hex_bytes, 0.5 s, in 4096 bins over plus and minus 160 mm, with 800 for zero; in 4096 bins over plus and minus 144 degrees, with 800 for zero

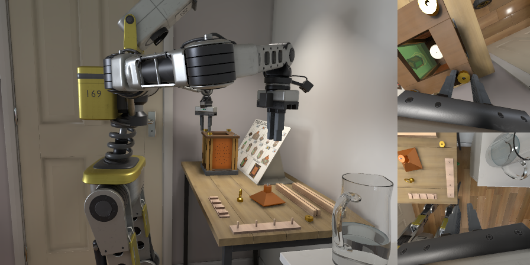R 205 112 743, 0 100 0, 42 0 -91, 16. L 42 198 1520, 0 100 0, -88 0 47, 33. Base. Camera 1199, 0 14 99, 100 -2 0

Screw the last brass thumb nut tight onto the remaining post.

800800800800800800DB78007FC6C4800800800B36800800800
